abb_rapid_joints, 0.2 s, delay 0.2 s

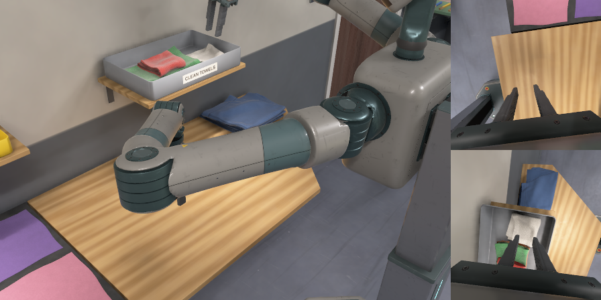R joints 107 15 -87 59 -89 95 -46, 789 -106 485, 23 0 -97, -97 0 -23, 36. L joints 95 73 -106 125 85 -80 -37, 459 397 213, 0 0 -100, 100 0 0, 43. Torso joints 812. Base. Camera -295 1004 1015, 56 -61 -56, -73 -68 0
T_ROB_R: MoveAbsJ [106.9,14.9,-87.5,59.0,-88.9,94.6,-45.6], vmax, fine, tool0;
T_ROB_R: g_MoveTo 36.1;
T_ROB_L: MoveAbsJ [95.4,72.8,-105.8,125.3,84.9,-80.3,-37.4], vmax, fine, tool0;
T_ROB_L: g_MoveTo 42.6;
Set_torso [811.9];
Set_base [0.0,0.0,0.0];

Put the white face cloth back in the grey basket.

T_ROB_R: MoveAbsJ [106.5,14.2,-87.6,57.2,-89.0,94.3,-46.6], vmax, fine, tool0;
T_ROB_L: MoveAbsJ [95.2,72.2,-105.9,124.4,85.1,-80.1,-37.8], vmax, fine, tool0;
Set_base [19.2,-1.1,0.0];
